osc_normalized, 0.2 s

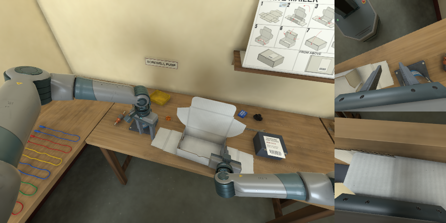R 595 -221 38, 89 -20 -41, 22 97 0, 2. L 591 187 81, 0 -1 -100, 37 93 -1, 63. Base. Camera 135 12 729, 70 10 -71, 15 -99 0

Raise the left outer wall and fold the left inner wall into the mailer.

[0.000, 0.000, 0.000, 0.000, 0.000, 0.000, 1.00, 0.094, 0.092, -0.184, 0.005, 0.003, 0.047, 0.01, 0.000, 0.000, 0.000]
